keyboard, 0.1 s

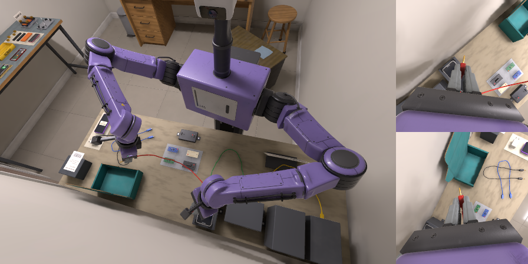R -340 634 222, -38 91 -16, -38 1 92, 12. L -88 738 44, -41 90 -18, -41 0 91, 12. Base. Camera 1851, -9 89 45, 99 10 0

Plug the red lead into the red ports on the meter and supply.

R> x12 L> x12 B 0 0 3.2
